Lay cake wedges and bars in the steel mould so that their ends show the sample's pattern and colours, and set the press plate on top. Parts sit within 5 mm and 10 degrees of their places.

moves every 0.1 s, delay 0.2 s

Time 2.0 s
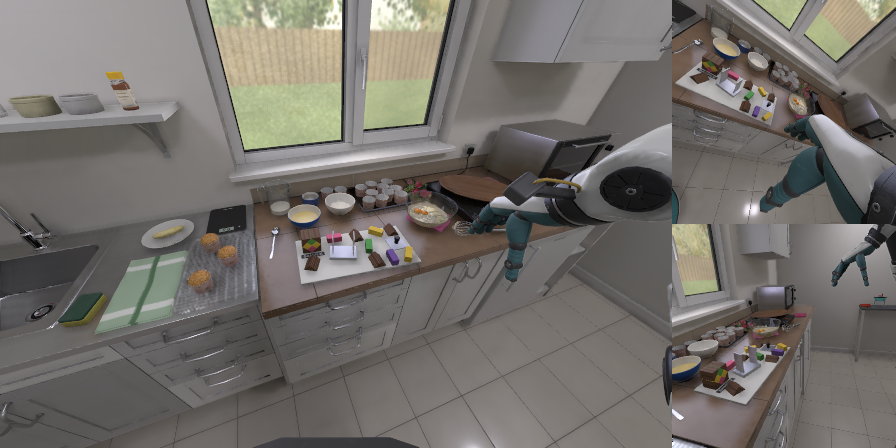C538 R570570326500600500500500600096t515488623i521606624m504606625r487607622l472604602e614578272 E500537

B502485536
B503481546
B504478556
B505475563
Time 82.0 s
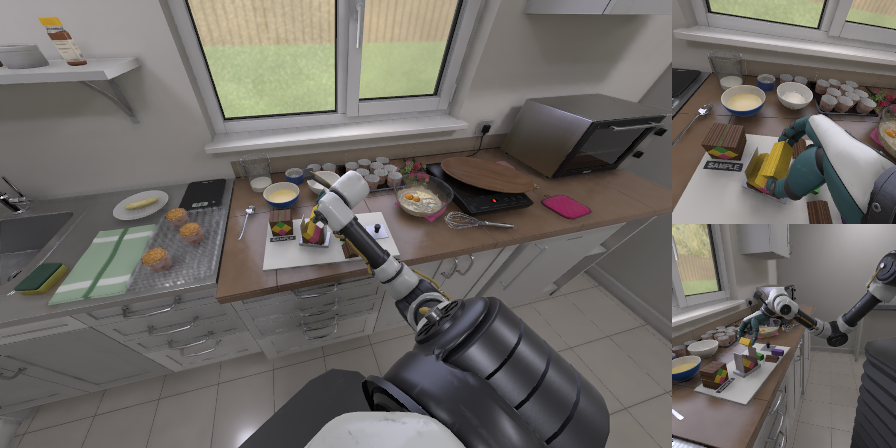C544 R485617389451587506512500599054t515509625i524578625m507578626r490541561l478540555e550619309 E460543

R499499499
hold
R500500499
R500504499
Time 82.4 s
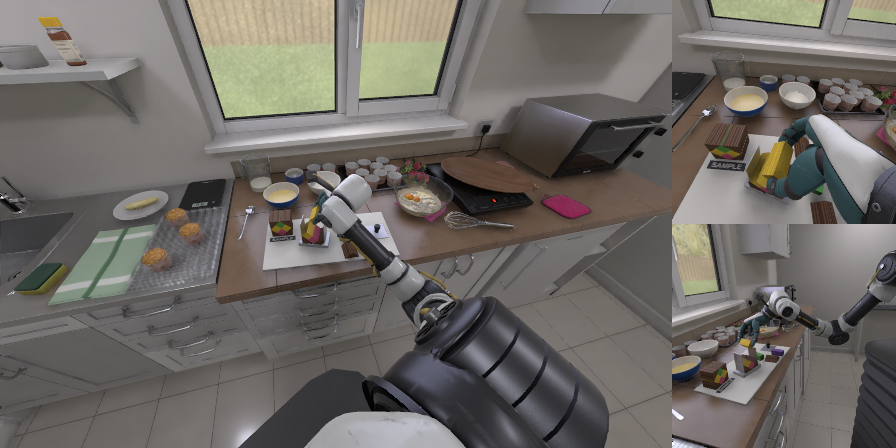C544 R485618389450586505511500599053t515510625i523578625m507578626r490541561l478540555e552618309 E460543

R500511499
R499520499
R499526499
R500529499501500499500
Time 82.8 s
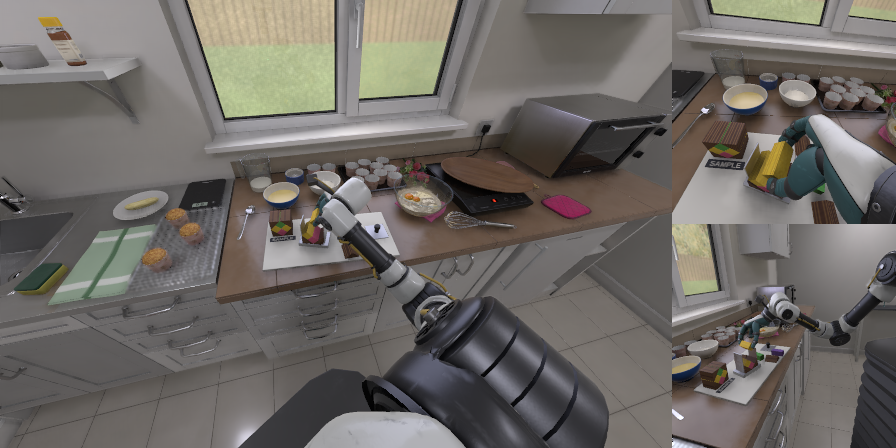C544 R485622389450586505511500599053t515510625i523578625m507578626r490541561l478540555e552620307 E460543

R501528499
R502522499
R502514499
R502507499t501504500i500497500m499497500
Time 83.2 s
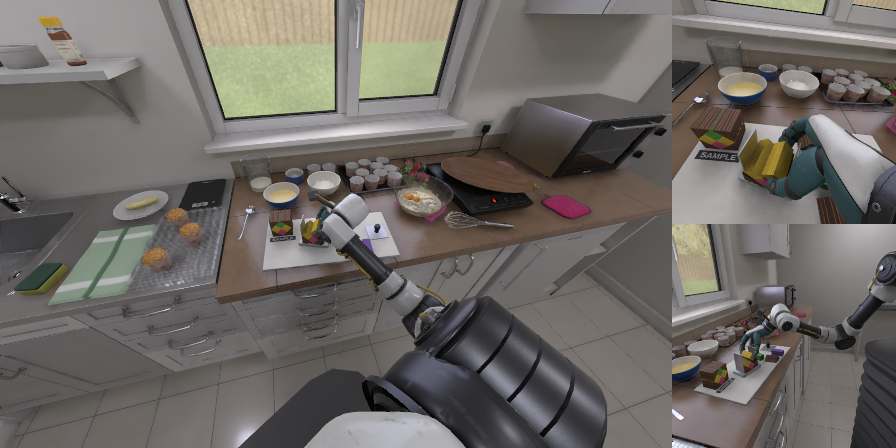C544 R485634389451587506511500599053t515510625i523578625m507578626r490541561l478540555e552623301 E460543

hold
hold
hold
Rt500502500i500499500m500499500
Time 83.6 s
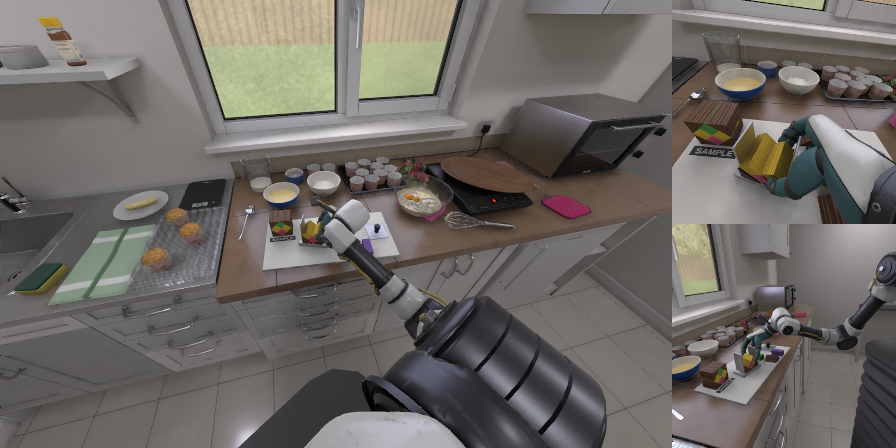C544 R486636389451587506511499599052t515510625i523577625m506577626r490541561l478540555e552623301 E460543

Rt499500500i500501500m500501500
Rt500498500i500502500m500502500
Rt500496500i500504500m500504500
Rt500492500i500509500m500510500r500500501l500500501
Rt500495500r500500502l500499502
Rt500499500l501499503
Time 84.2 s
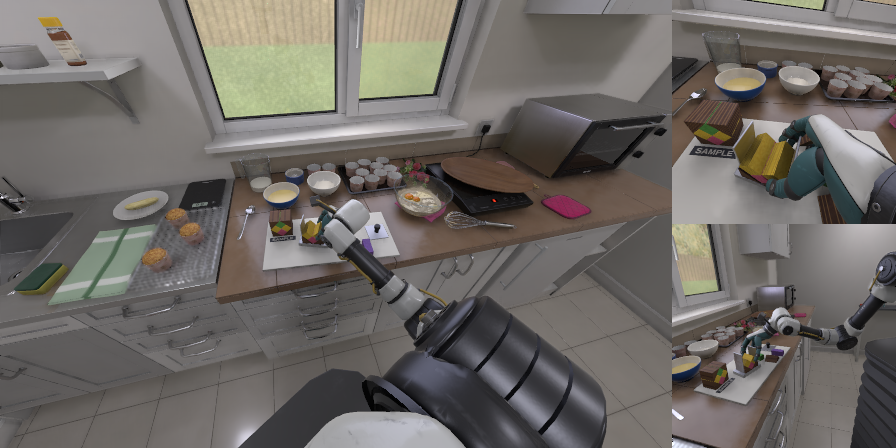C544 R486636389451587506511499599062t515506625i524582626m506583626r490541561l478540555e552623300 E460543

Rt500502500m500501499r500500502l501499503
R499494499r500500502
R499486499500500499500r500500502
R499474499500500497500r500500502l500500501
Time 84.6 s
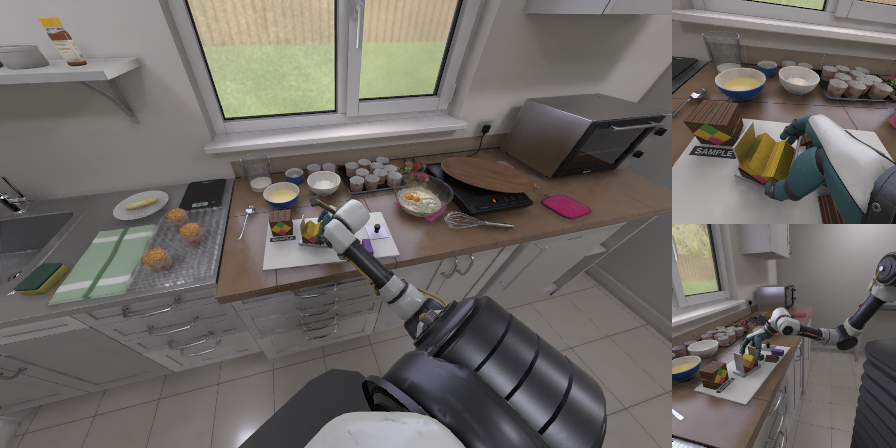C544 R486635389451587506511500599068t515505625i524587626m506588625r490540564l479539559e552623301 E460543

R499462499499500495500
R505459501499500493500
R518464505498501489500
R531479509498501486500
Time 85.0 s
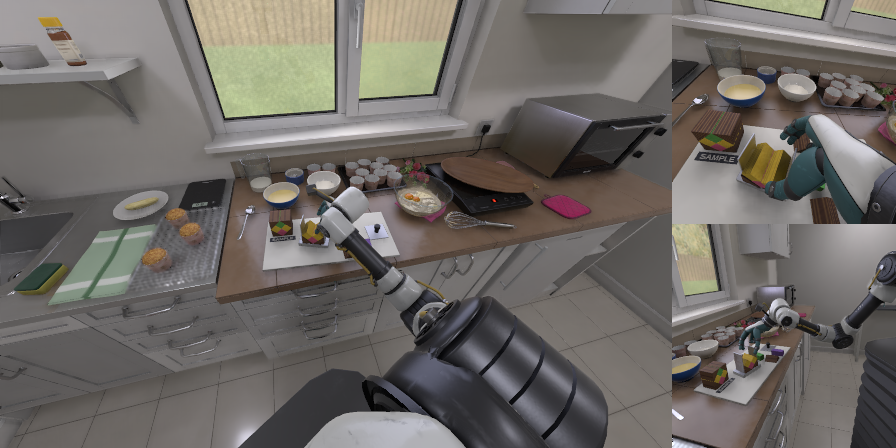C544 R487623390456590506512500599067t515505625i524587626m506588625r490540566l478539560e550620307 E460543

R541499511498502485500
R540519511498502486500
R530533508498502488500
R516535504499501491500
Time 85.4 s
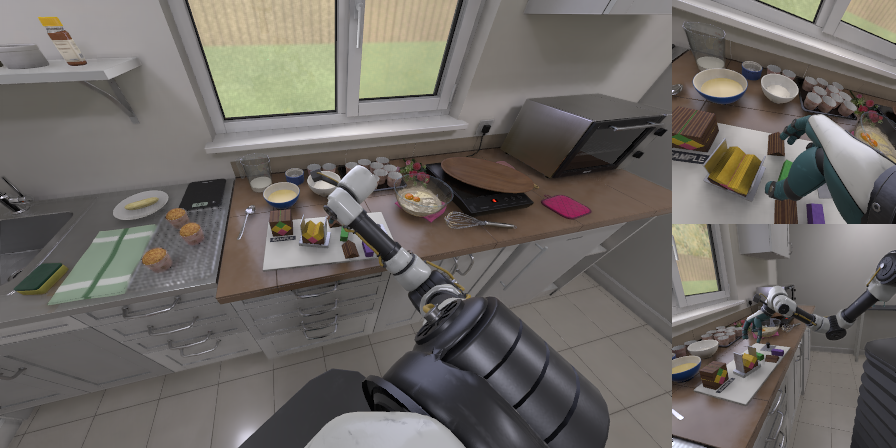C544 R502622394474596504514500599067t515505625i524587626m506588625r490540566l478539560e558613313 E460543

R505528500499501494500
R499517499
R498507499
R500501499
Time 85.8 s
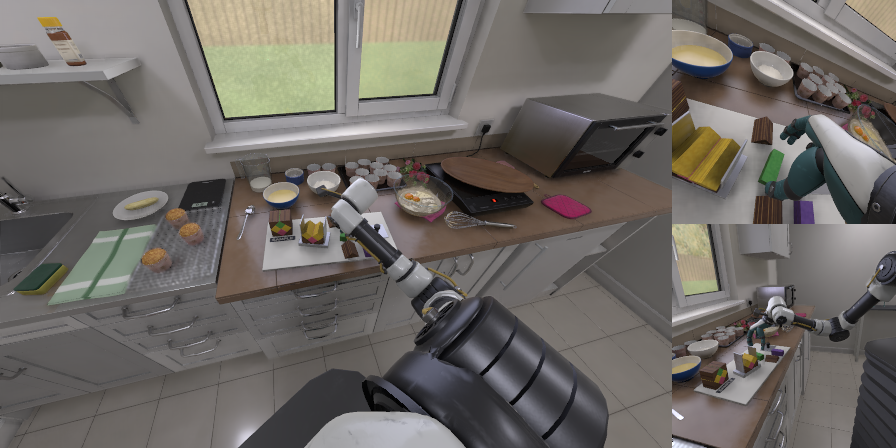C544 R506634395483598502515501599067t515505625i524587626m506588625r490540566l478539560e556617309 E460543

hold
hold
hold
hold
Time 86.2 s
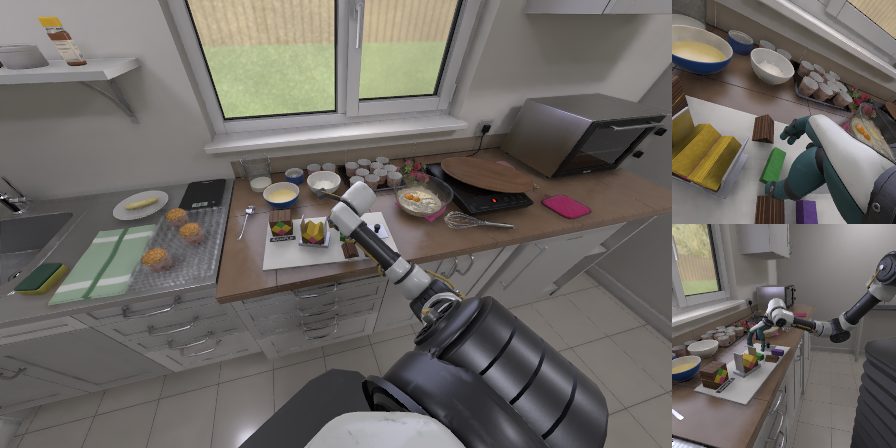C544 R507634395483598502515500599067t515505625i524587626m506588625r490540566l478539560e556617309 E460543

R499504499
R499510499
R499517499
R499519499
R500518499
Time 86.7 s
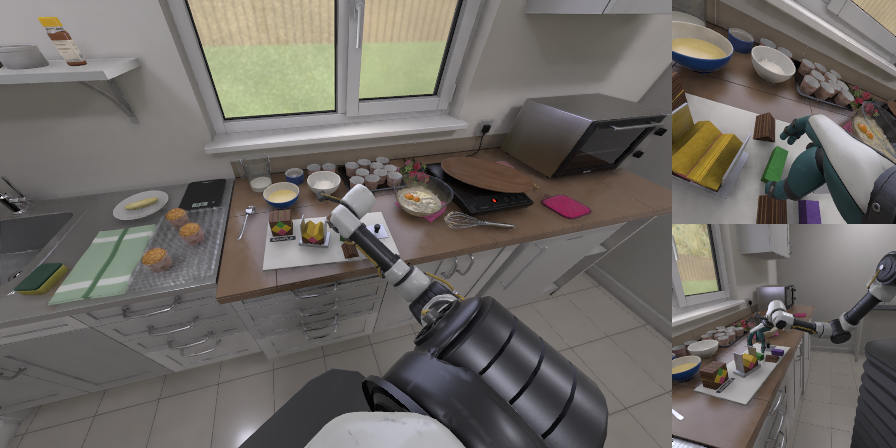C544 R506638395483598502515501599067t515505625i524587626m506588625r490540566l478539560e555618307 E460543

R500512498
R499506499
R499501499
hold
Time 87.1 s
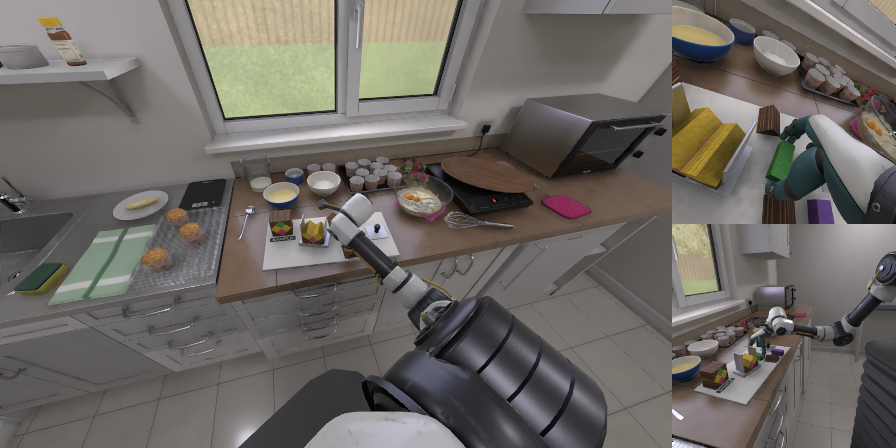C544 R506644395483598502515501599067t515505625i524587626m506588625r490540566l478539560e554620305 E460543

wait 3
R500498499
hold
R500498499
hold
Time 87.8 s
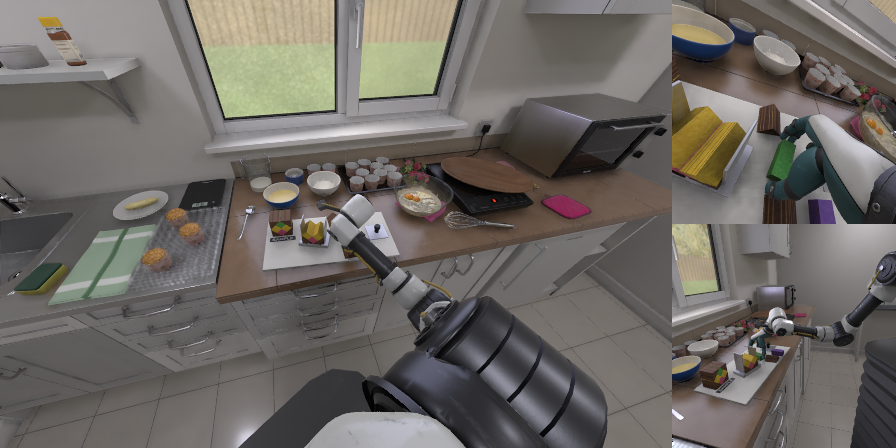C544 R507644395483598502515500599067t515505625i524587626m506588625r490540566l478539560e554620305 E460543

hold
Rt500503500i500495500m500495500
hold
Rt500503500m500495500
Rt500503500i500495500m500495500
Rt500503500i500495500m500495500
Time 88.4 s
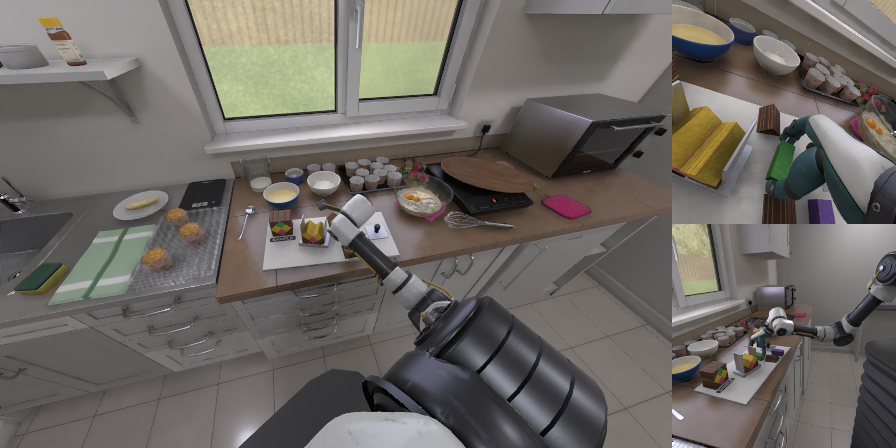C544 R507644395483598502515500599060t515508625i524583626m506583625r490540566l478539560e555620305 E460543

Rt500498500i500499500m501500500
Rt500504500m500499500r500500499l501500499
Rr500500497l501500497
Ri500499500
Ri500497500m500497500r500500497l500500497
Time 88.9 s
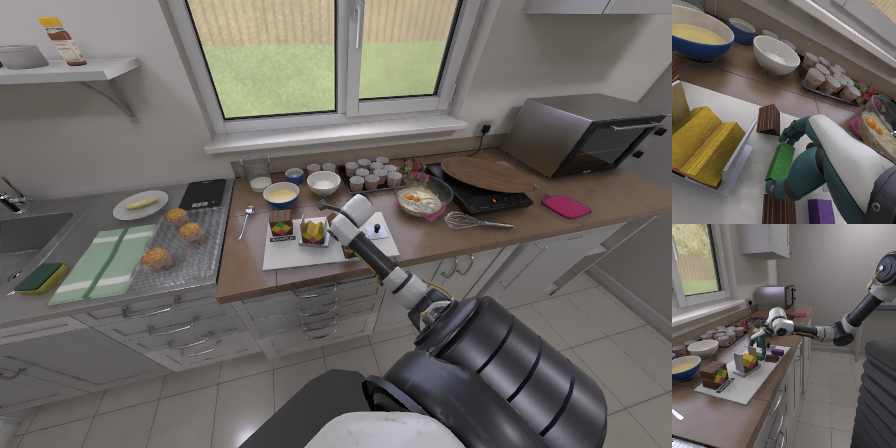C544 R507644395483598502515500599059t515508625i524581626m506581625r490540565l479539559e555620305 E460543

R500494499r500501498l500501498
R500486499501499502500r500501498
R500475499501499505500t500504500
R501465499501500507500m500497499
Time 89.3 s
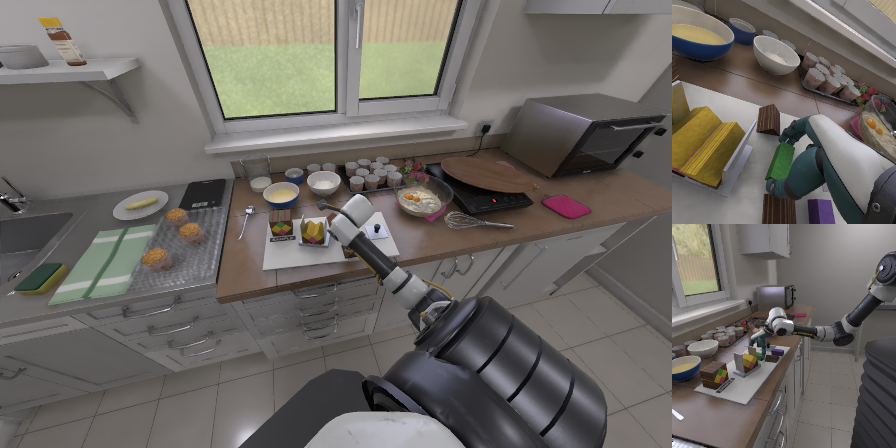C544 R507643395482598502515500599057t515509625i524580626m506580626r490541562l479540556e556619305 E460543

R499457498501500510500
R496453497502499512500
R489457496502499515500
R482465494502499517500
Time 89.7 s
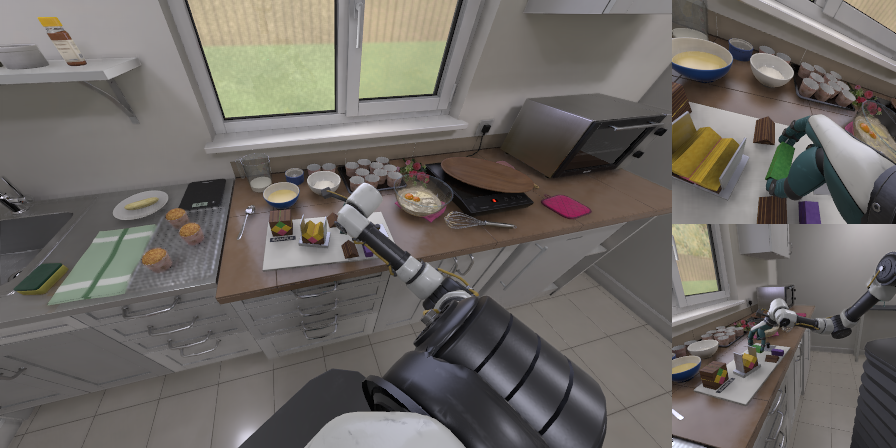C544 R506629395472596504515500599056t515509625i524580626m506580625r490541561l479540555e569609311 E460543

R475475493502499519500
R470485492502499519500
R468492492502499519500
R468496492503499519500
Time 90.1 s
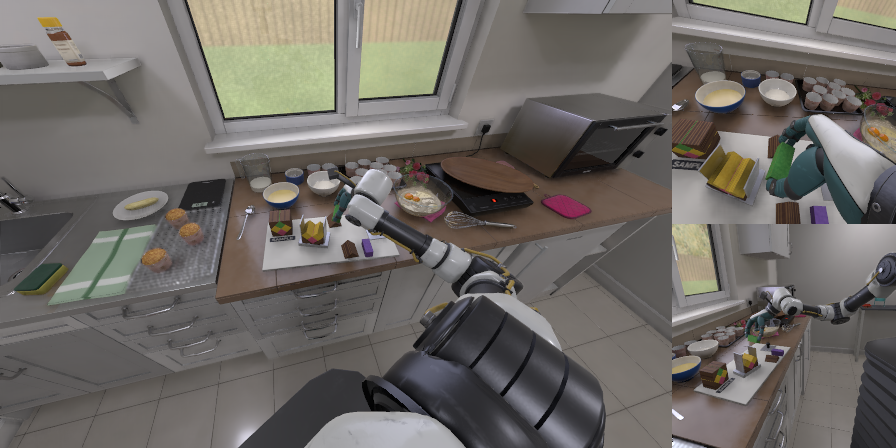C544 R499617393453588506513500599055t515509625i524580626m506579625r490541561l479540555e576601313 E460543

R471500493503499519500
R475503493503499519500t500504500i500498500
R483504495502499517500
R491505497501500513500
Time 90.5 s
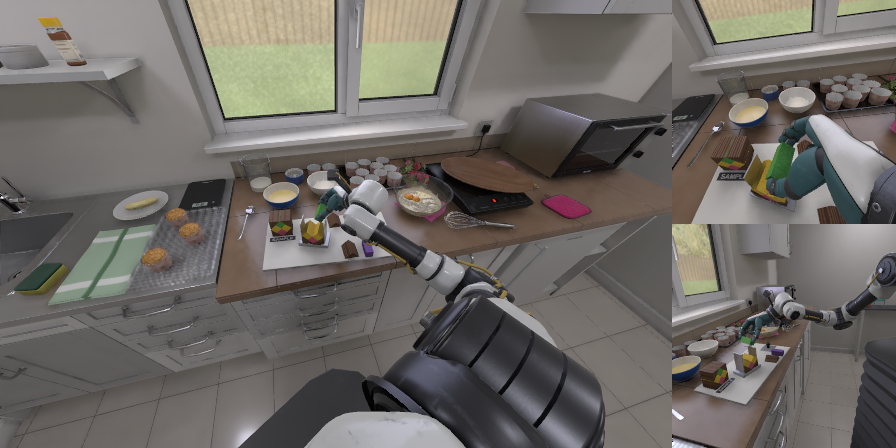C544 R485615390429570508512500599055t515510625i524579626m506579625r490541561l479540555e571610307 E460543

R496504498501500508500
R499502499
hold
R499498500500500500500
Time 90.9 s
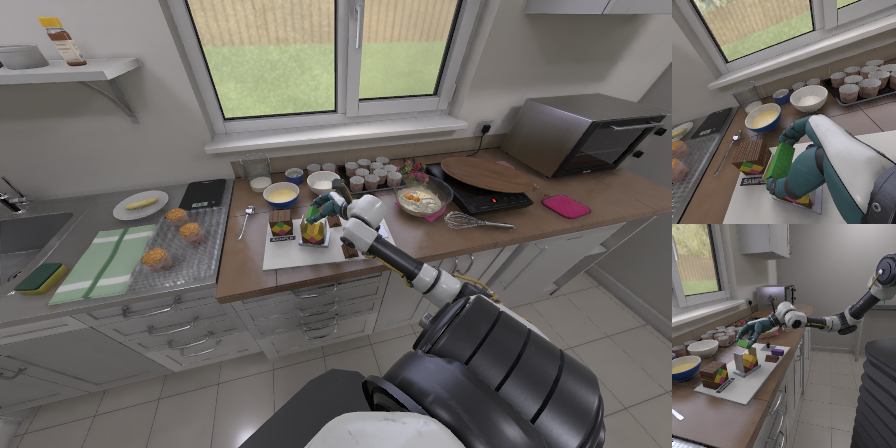C544 R482617389419558509511500599054t515510625i524579626m506579625r490541561l479540555e572612303 E460543

hold
R499499499
R499505499
R499512499
R499521500
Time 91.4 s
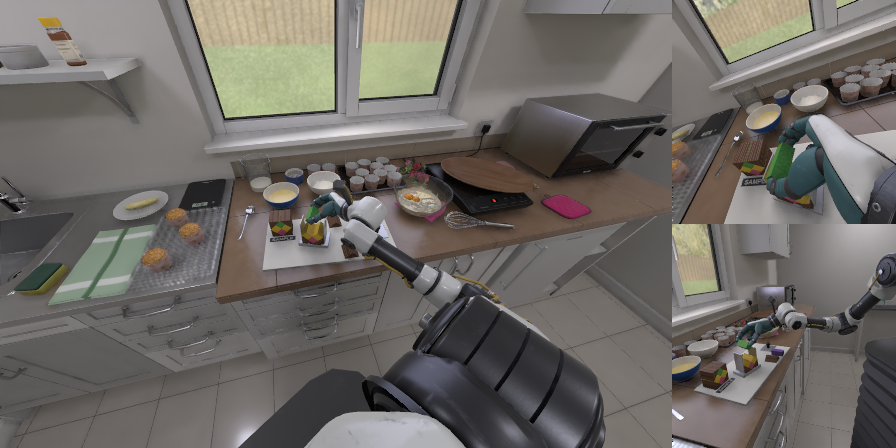C544 R482617389419557509511500599054t515510625i524579626m506579625r490541561l479540555e571613303 E460543

R499526500
R500525500
R499518499t500504499i500497499m500497500
R499509499
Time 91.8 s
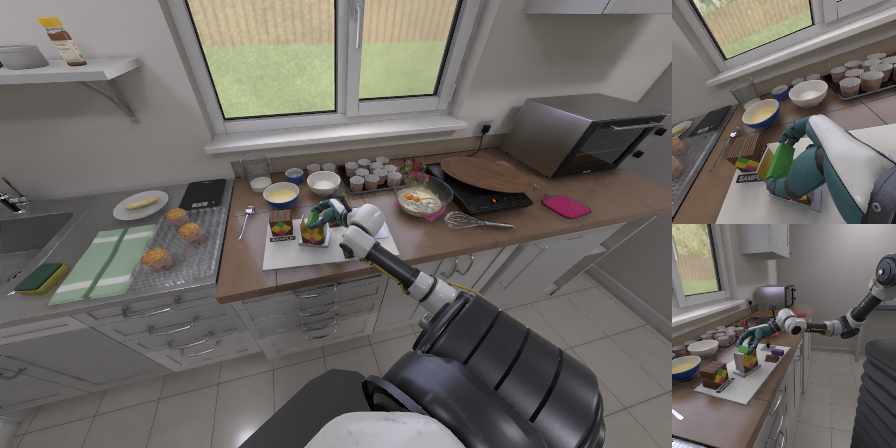C544 R482626390419557509511500599054t515510625i524579626m506579625r490541561l479540555e568617299 E460543

hold
hold
hold
Rt500502500i500499500m500499500
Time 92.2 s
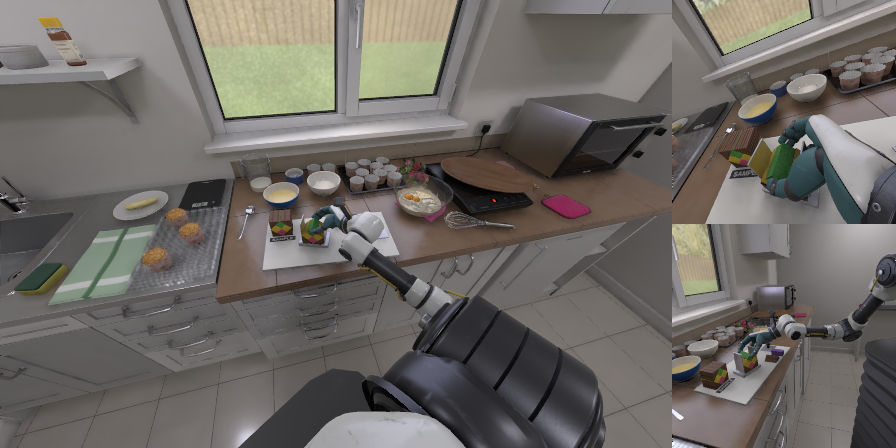C544 R482630390419557509511500599053t515510624i524578625m506578625r490541561l479540555e567618298 E460543

Rt500499500i500501500m500501500
Rt500498500i500502500m500502500
Rt500496500i500504500m500504500
Rt500494500i500509500m500509500r500500501l500500501
Rr500500502l500500502
Rt501499500m500505500r500499504
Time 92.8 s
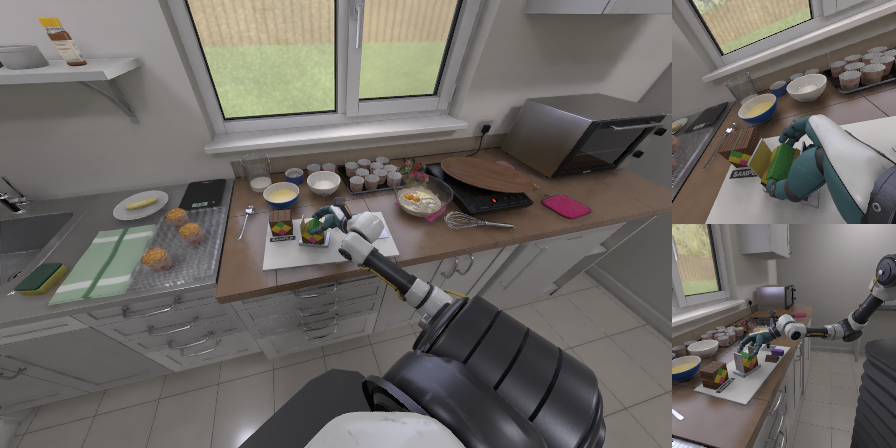C544 R482630390419557509511500599062t514506624i524583625m506583625r490541561l479540556e567618298 E460543

Rr500499505l500500502
R499494499500500499500
R499485499500500496500r500500503
R498472500499499492500t500501500r500500501l500499501
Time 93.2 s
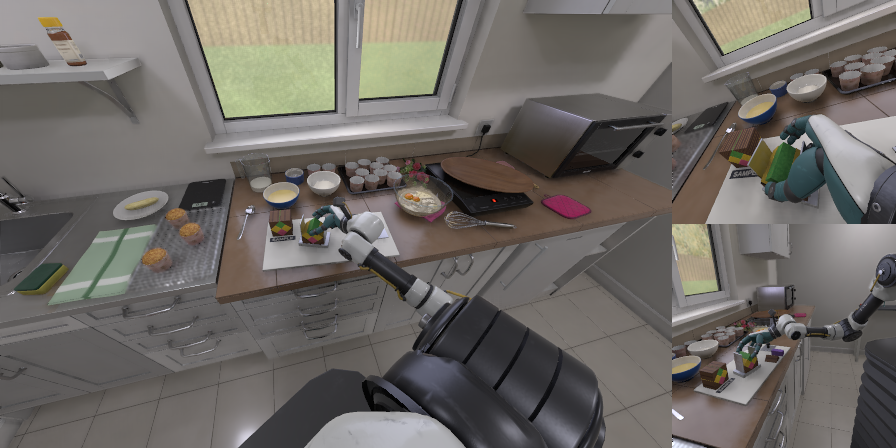C544 R482629390419558509511500599068t515505624i524587625m506588625r490540566l478540558e567618298 E460543

R498460500499499487500r500500499
R500458499499498484500
R505466496498497482500l501500501
R511481493498495481500
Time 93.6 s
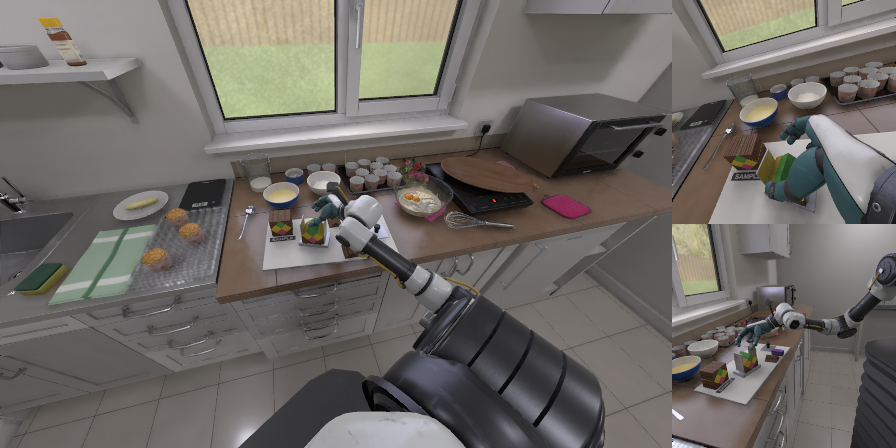C544 R482617390429570507510500599067t515506624i524588625m506588625r490540566l478539559e566614306 E460543

R517496490499494481500
R522508489499493481500
R524513488500492481500
R524515487500491481500
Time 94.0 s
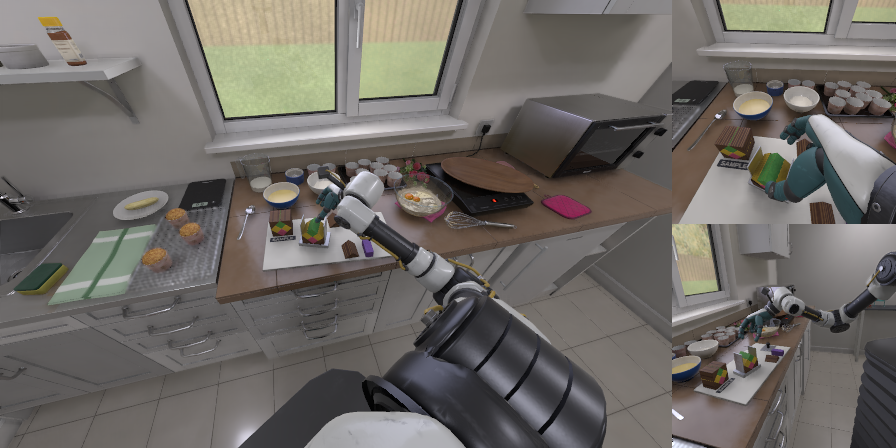C544 R490615386449586501502500600067t515506624i524588625m506588625r490540566l479539560e570607311 E460543

R523516487501492481500
R522516487501492481500
R522517487502492481500
R523520488502492482500
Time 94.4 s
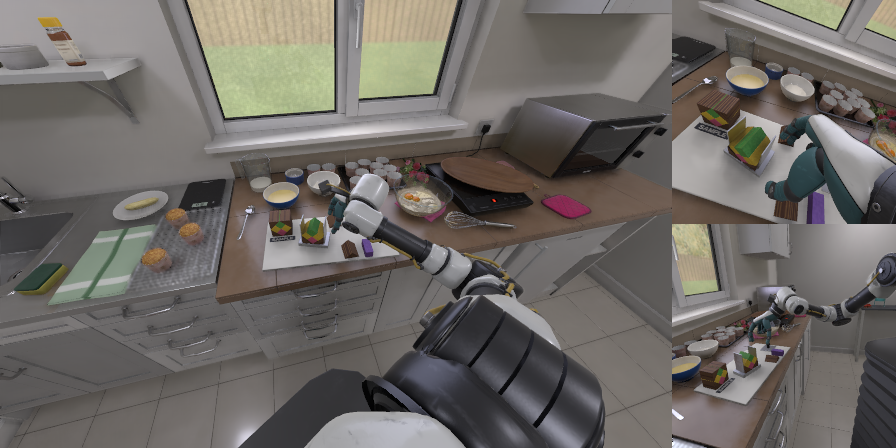C544 R500622381473596498491500600067t515506624i524588625m506588625r490540566l479539560e577602311 E460543

R523525487502492482500
R518525489502494485500
R510522493502496491500
R503516497
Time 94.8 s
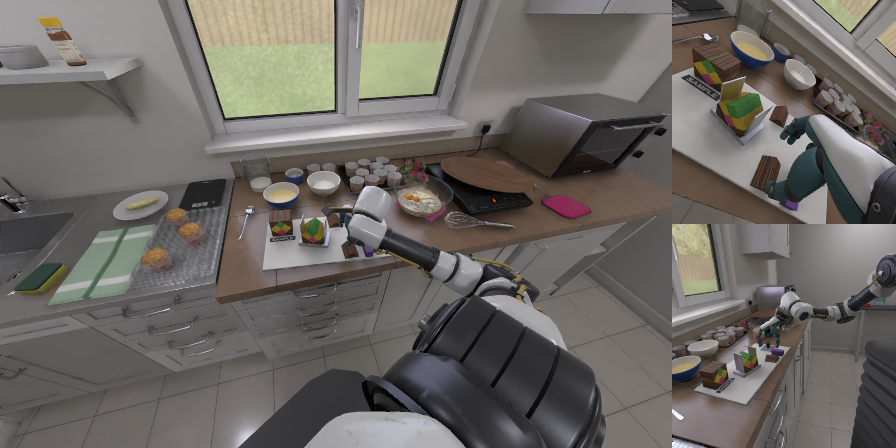C544 R509630377494600499481500598067t515506624i524588625m506588625r490540566l479539560e581601308 E460543

hold
R499501500500500499500
hold
hold
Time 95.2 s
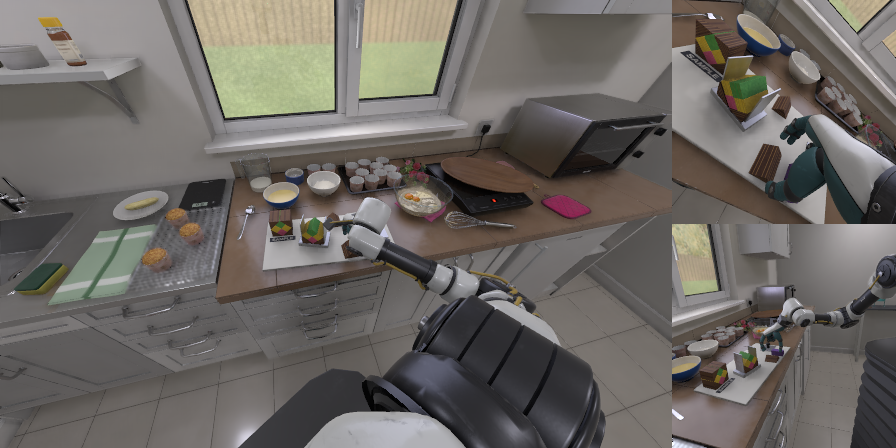C544 R512636376500600500479500598067t515506624i524588625m506588625r490540566l479539560e579606303 E460543

R498504500
R497511500
R497518500
R498520499
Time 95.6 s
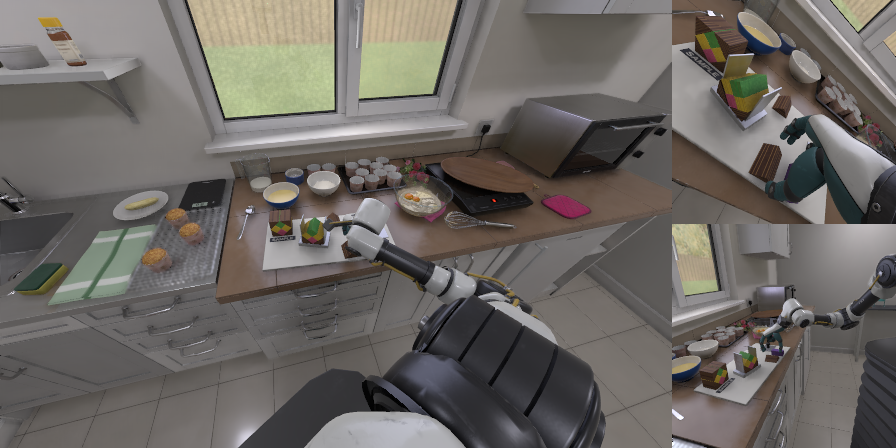C544 R512638376500600500479500598067t515506624i524588625m506588625r490540566l479539560e577609302 E460543

R499518499
R499513499501501500500
hold
hold
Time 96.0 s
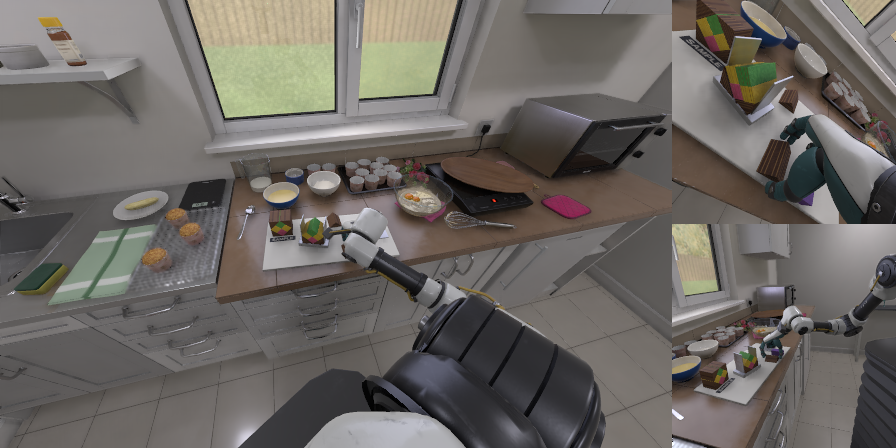C544 R511645376500600500479500598067t515506624i524588625m506588625r490540566l479539560e573615297 E460543

R499499500
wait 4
R498498500
hold
R498499500
hold
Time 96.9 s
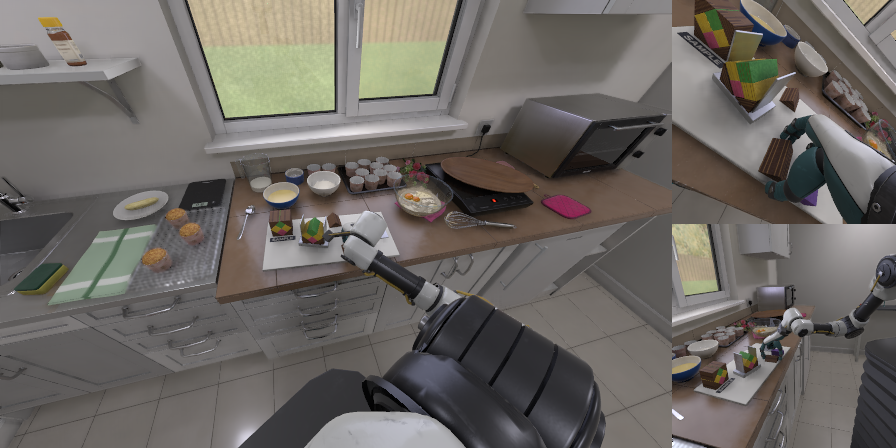C544 R511646377500600500480500598067t515506624i524588625m506588625r490540566l479539560e572616297 E460543

hold
hold
Rt500507500i500494500m500495500
hold
Rt500506500i500494500m500495500
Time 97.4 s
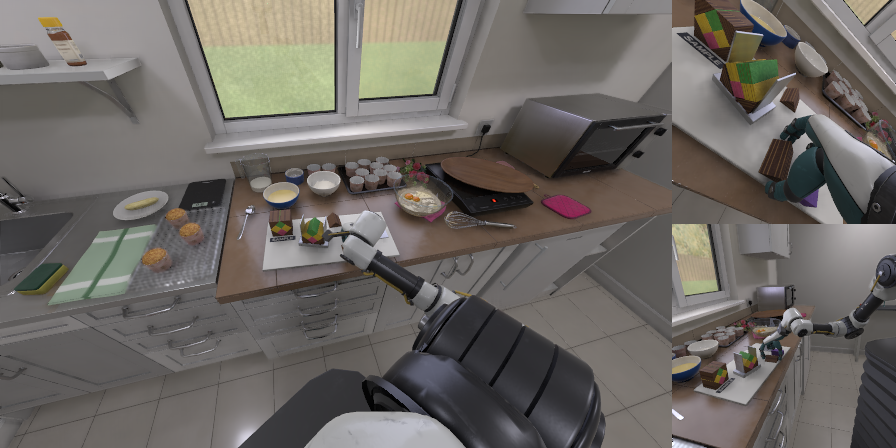C544 R511646377500600500480500598065t515507624i524586625m506587625r490540566l479539560e572616297 E460543

Rt500500501i500499500m500495500
Rt500504500i500498500m500499499l500500499
Rt500506500r500500497l500500498
R499495499l500500497
R499488499500501498500i500497500m500498500r500500497
R498477499501501496500r500501498l500500498
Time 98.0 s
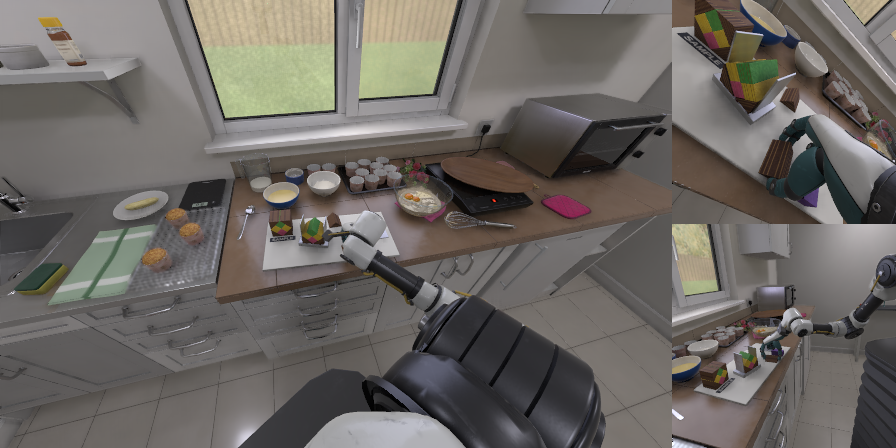C544 R511646377500600500480500598057t515511624i524583625m506584625r490540565l479539558e572616297 E460543

R498466499501502494500r500501498
R496459500501503492500
R494455501502504490500
R489458503502505489500
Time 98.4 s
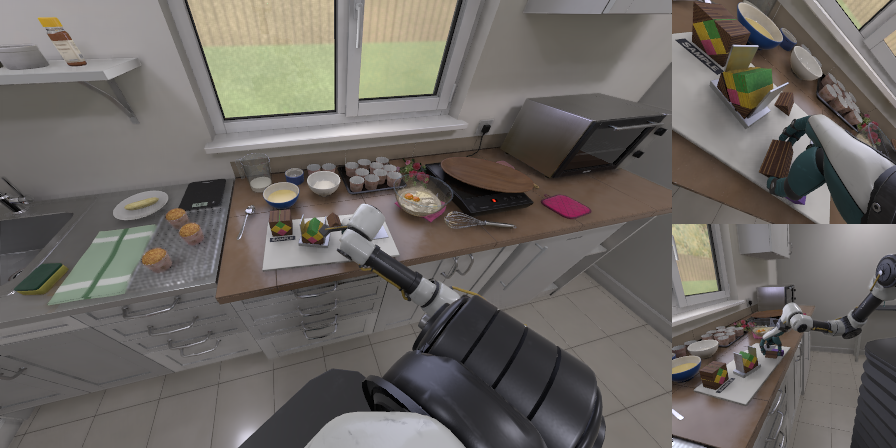C544 R511636376506600501482500598056t515511624i524582625m506583625r490541562l479540556e566617301 E460543

R481463506502505487500
R473470508501505486500
R463479510501506484500
R456486513501507483500
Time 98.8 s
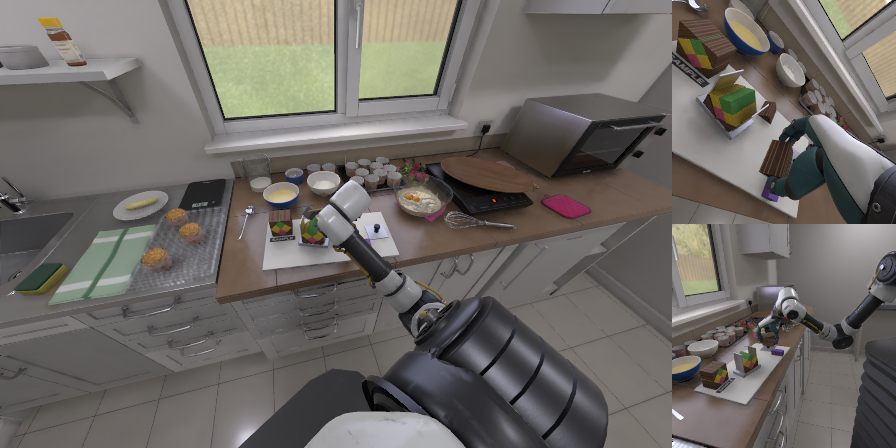C544 R507621379521598503488499599055t515512624i524582625m506583625r490541561l478540556e533624306 E460543

R450492515500507482500
R450495515500506482500t501504500i499497500m500498500r500501499l500501499
R453498515500506482500
R458499513501506483500
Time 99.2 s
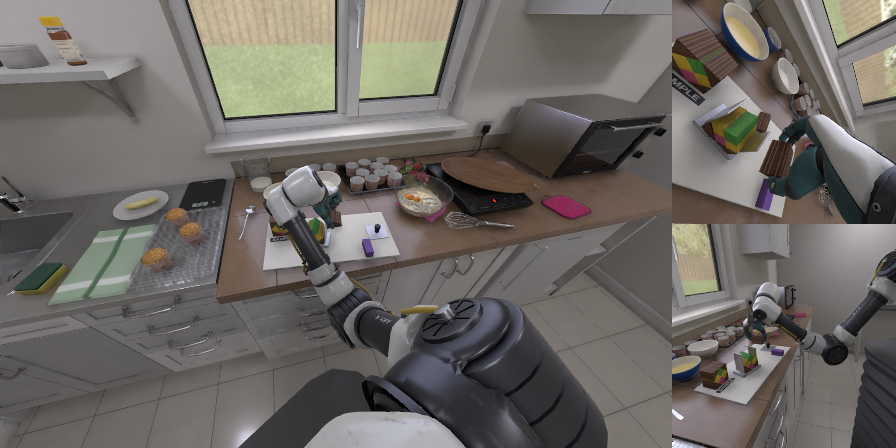C544 R491616384543590500498501600055t515512624i524582625m506582625r490541561l478540556e499617305 E460543

R465502511500506483500
R473505508500505484500
R485506503500504488500
R494505500500503492500
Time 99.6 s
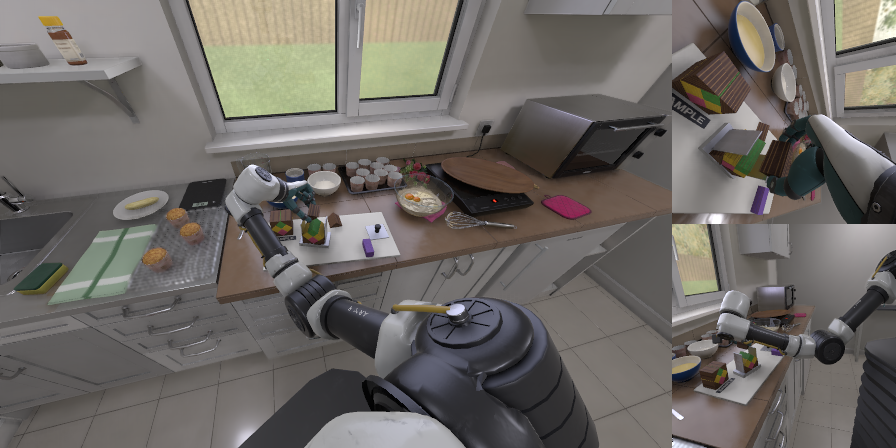C544 R476616390563577495507501600054t516513624i523581625m506582625r490542561l478541555e485605308 E460543

R499502499
hold
hold
hold
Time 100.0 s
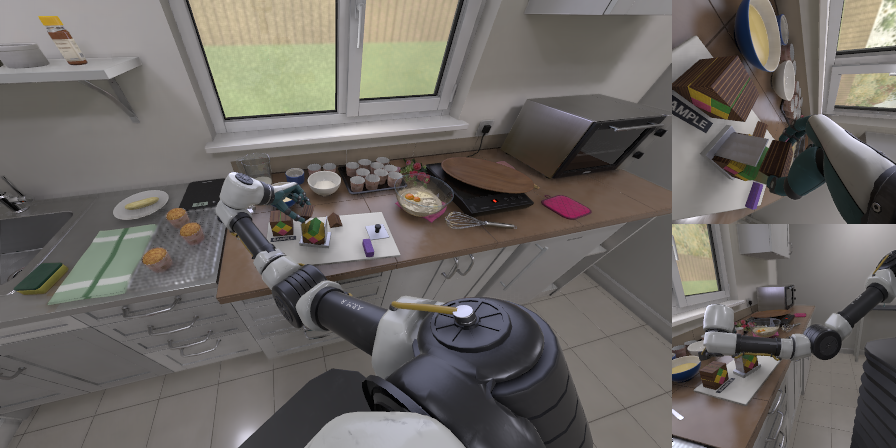C544 R474618390570571492511500599054t516513624i523581625m506582625r490542561l478541555e483602308 E460543

Rt499504500i500497500m500498500
R500499498
R501499497
hold
hold
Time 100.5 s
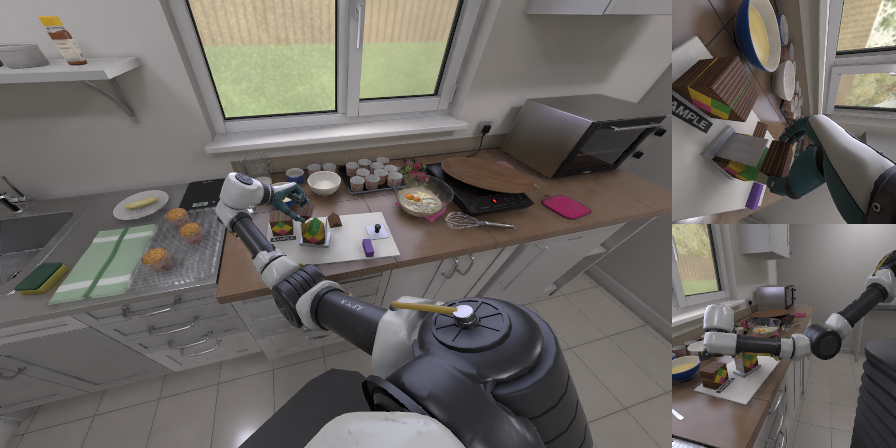C544 R474618390570571492511500599053t515513625i524580625m506581625r490542561l478541555e483603308 E460543

hold
R500504499
R500512499
R500522499
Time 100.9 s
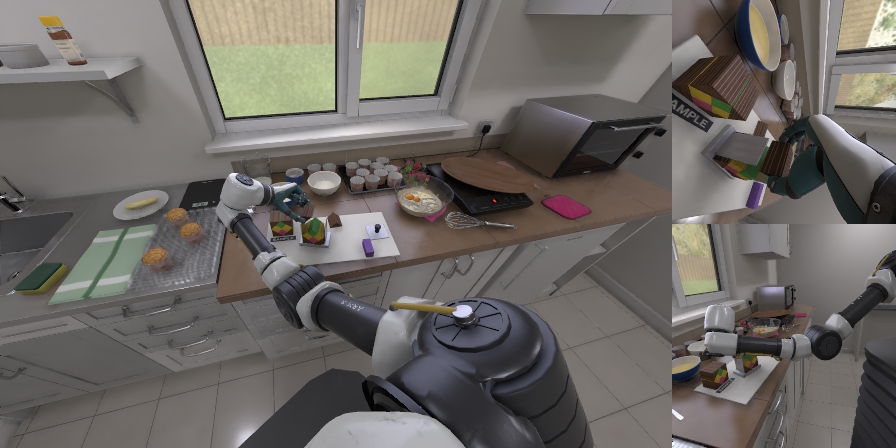C544 R474619390570571493510500599053t515513625i524580625m506581625r490542561l478541555e483603308 E460543

R499527498
R498524498
R497516499
R497507499
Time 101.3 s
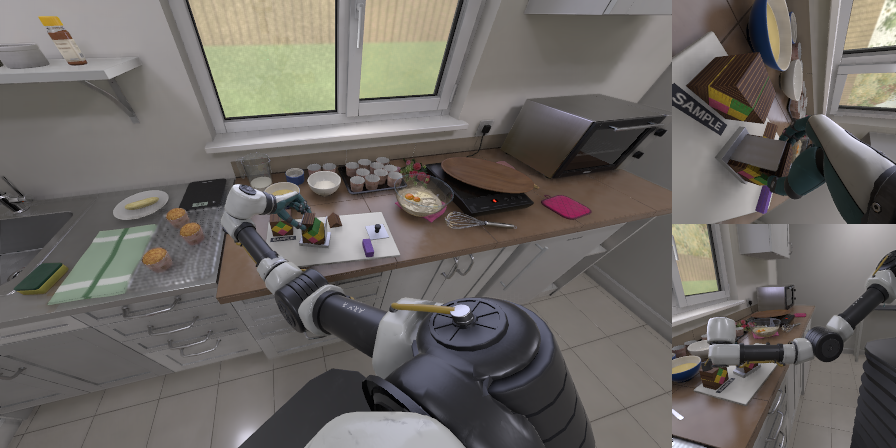C544 R473629390570571492511500599053t515513625i524580625m506581625r490542561l478541555e484605307 E460543

hold
Rt501505499
hold
hold
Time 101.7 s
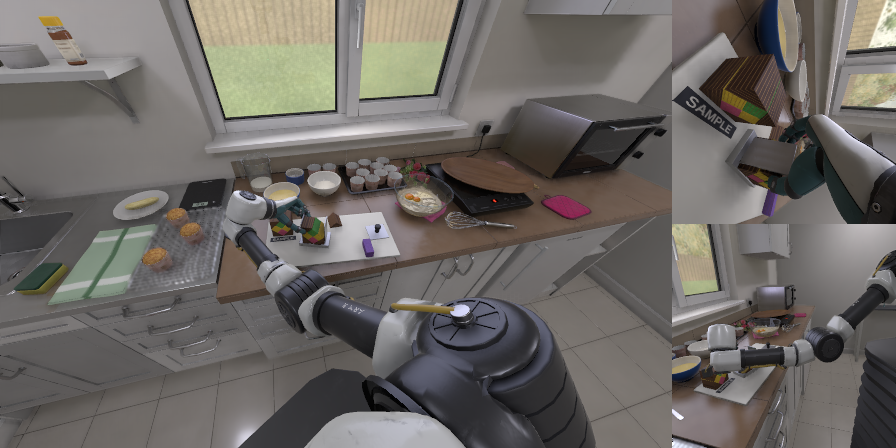C544 R473631390570571493511500599052t514513625i523580625m506581625r490542561l478541555e484605307 E460543

Rt500502500i500499500m500499500
Rt500500501i500499500m500500501
Rt500497500i500502500m500502500
Rt500496500i500505500m500505500
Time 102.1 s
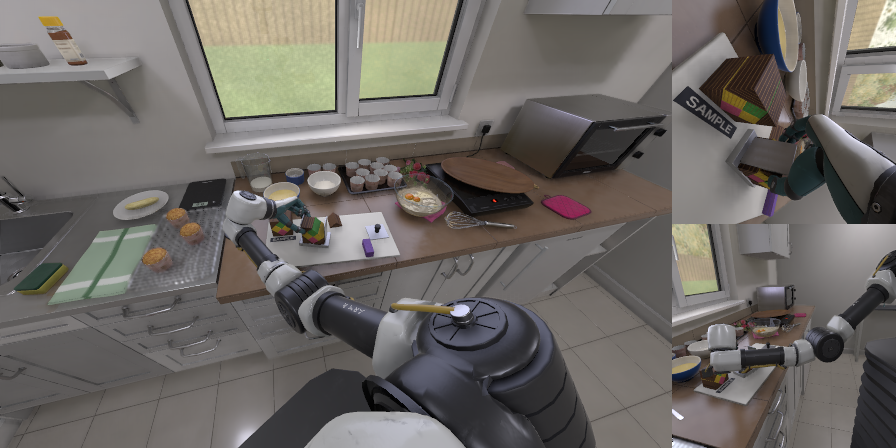C544 R473631390570571493511500599053t515513624i523580625m506581625r490542561l478541555e484605307 E460543

Rt500493500i500507500m500507500r500500501l500500501
Rm500505500r500500502l500500502
hold
Rr500500502l500500502
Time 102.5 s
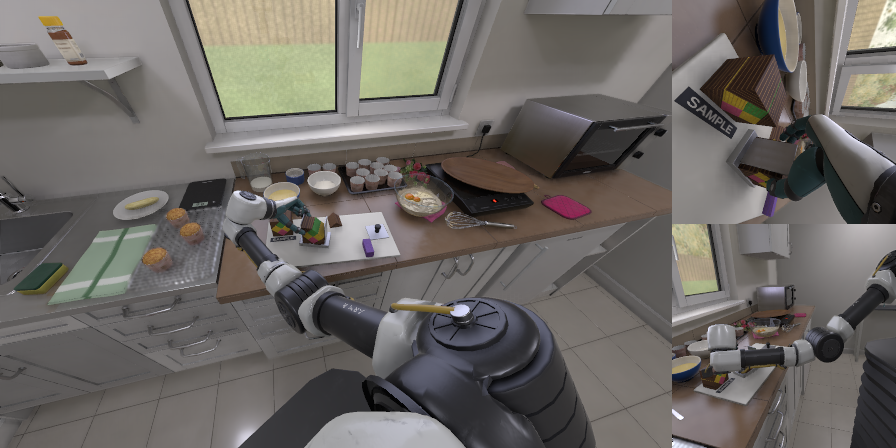C544 R473631390570571492510500599066t514507625i523587625m506587626r490542562l478540556e484605307 E460543

R500493498500500501500t501500500r500500502
R501486499500500504500
R502475499501499509500r500500502l500499501
R504464501502498513500r500499501
